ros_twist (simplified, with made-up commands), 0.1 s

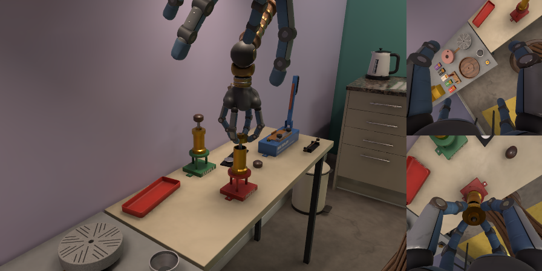R 548 -17 224, 1 0 -100, -100 3 -1, 49, tips 0 -34 178, 33 0 177, 0 34 177, -35 0 177. L 397 473 585, 43 -4 -90, -7 -100 1, 195, tips 0 110 179, 110 0 179, 0 -110 179, -110 0 179. Base. Camera 169 958 627, 44 -82 -36, -88 -47 -1

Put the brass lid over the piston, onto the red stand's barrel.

right_twist: {linear: {x: 0.003, y: -0.002, z: -0.022}, angular: {x: 0.00, y: 0.00, z: 0.00}}
right_gripper: {position: 0.034}
right_thumb: {thumb_x: 0.000, thumb_y: 0.000, thumb_z: 0.000}
right_index: {index_x: 0.000, index_y: 0.000, index_z: 0.000}
right_middle: {middle_x: 0.000, middle_y: 0.000, middle_z: 0.000}
right_ring: {ring_x: 0.000, ring_y: 0.000, ring_z: 0.000}
left_twist: {linear: {x: 0.000, y: 0.000, z: 0.000}, angular: {x: 0.00, y: 0.00, z: 0.00}}
left_gripper: {position: 0.195}
left_thumb: {thumb_x: 0.000, thumb_y: 0.000, thumb_z: 0.000}
left_index: {index_x: 0.000, index_y: 0.000, index_z: 0.000}
left_middle: {middle_x: 0.000, middle_y: 0.000, middle_z: 0.000}
left_ring: {ring_x: 0.000, ring_y: 0.000, ring_z: 0.000}
cmd_vel: {linear: {x: 0.000, y: 0.000}, angular: {z: 0.00}}
